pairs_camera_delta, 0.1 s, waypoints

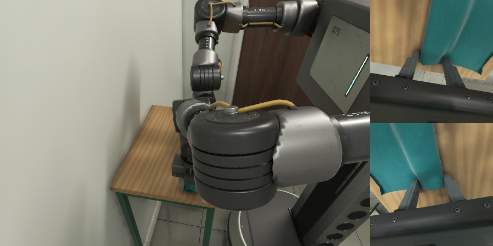R 61 89 798, 0 77 64, -98 -12 16, 49. L 22 202 661, 0 77 63, 98 13 -16, 49. Base. Camera 589, 0 -77 -63

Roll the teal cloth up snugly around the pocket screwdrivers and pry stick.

R: position x=+0 y=+0 z=+0 rotation rx=-0.4 ry=-0.1 rz=+0.6 grip=-2 | L: position x=-1 y=+1 z=+1 rotation rx=+0.4 ry=-0.1 rz=-0.2 grip=-2 | base forward=+0 left=+0 turn_left=+0.0
